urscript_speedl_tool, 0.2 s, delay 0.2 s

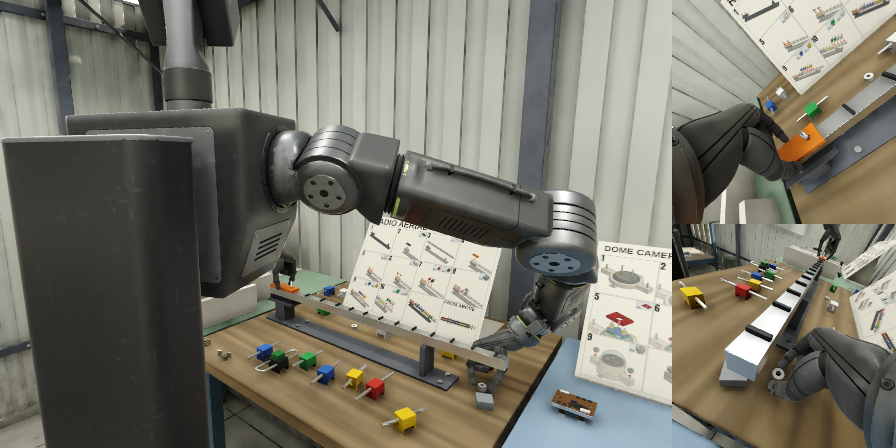R 287 442 706, -26 92 -31, -76 0 65, 11, tips 13 22 104, 13 55 105, 6 36 62, -8 33 55, -18 33 50. L -144 349 1045, 0 100 -2, -65 -1 -76, 20, tips 13 -15 105, 12 -58 105, 6 -38 52, -9 -36 47, -18 -35 43. Base. Camera 454, 0 17 99, 100 1 0

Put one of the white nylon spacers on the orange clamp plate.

speedl(in_tool([0.001, -0.003, 0.002, 0.00, 0.00, 0.00]), a=5) # right
rq_move(255) # right
set_thumb([0.002, 0.011, 0.001]) # right
set_index([0.005, -0.015, 0.001]) # right
set_middle([0.000, 0.000, 0.000]) # right
set_ring([0.000, 0.000, 0.000]) # right
set_little([0.000, 0.000, 0.000]) # right
speedl(in_tool([0.000, -0.003, -0.080, 0.00, 0.00, 0.00]), a=5) # left
rq_move(176) # left
set_thumb([0.000, -0.004, 0.000]) # left
set_index([0.000, 0.000, 0.000]) # left
set_middle([0.000, 0.000, 0.015]) # left
set_ring([0.000, 0.001, 0.017]) # left
set_little([-0.001, 0.004, 0.012]) # left
set_base([0.000, 0.000, 0.00])
